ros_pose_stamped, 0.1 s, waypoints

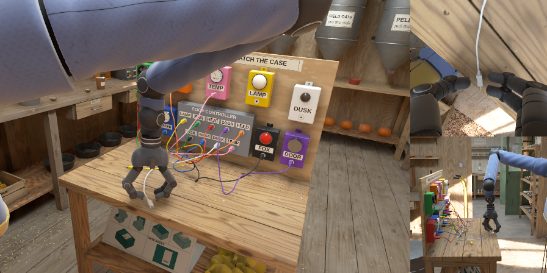R 538 -169 27, -7 -3 -100, 77 -64 -4, 30, tips 0 -27 159, 15 26 160, -15 26 160. Base. Camera -8 -683 542, 80 48 -37, 54 -84 8
pose: {position: {x: 0.5376, y: -0.1690, z: 0.0266}, orientation: {x: -0.904, y: -0.426, z: 0.041, w: 0.001}}
gripper: {position: 0.0302}
thumb: {thumb_x: 0.0000, thumb_y: -0.0268, thumb_z: 0.1587}
index: {index_x: 0.0152, index_y: 0.0259, index_z: 0.1599}
middle: {middle_x: -0.0152, middle_y: 0.0259, middle_z: 0.1601}
base: {forward: 0.0000, left: 0.0000, turn_left: 0.000}

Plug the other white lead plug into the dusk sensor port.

pose: {position: {x: 0.5374, y: -0.1713, z: 0.0262}, orientation: {x: -0.904, y: -0.427, z: 0.004, w: 0.028}}
gripper: {position: 0.0303}
thumb: {thumb_x: 0.0000, thumb_y: -0.0272, thumb_z: 0.1586}
index: {index_x: 0.0152, index_y: 0.0256, index_z: 0.1601}
middle: {middle_x: -0.0152, middle_y: 0.0259, middle_z: 0.1602}
base: {forward: 0.0002, left: 0.0000, turn_left: 0.001}
